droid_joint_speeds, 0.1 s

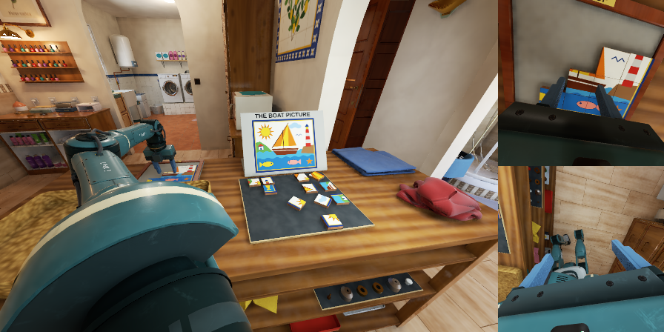R joints 161 37 -125 90 -38 107 -136, 357 -214 398, 0 0 -100, 0 -100 0, 110. L joints 79 108 -90 48 -80 76 2, 117 825 45, 6 12 -99, 89 -46 0, 58. Torso joints 348. Base. Head 57 30. Camera 79 76 441, 47 73 -50, 84 -55 0

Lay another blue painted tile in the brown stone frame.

[-0.01, 0.00, 0.00, 0.02, 0.00, -0.02, 0.01, 0.00, 0.08, 0.15, 0.31, 0.69, -0.32, 0.21, 0.28, 0.47, 0.007, 0.000, 0.000, 0.00, 0.00, 0.00]
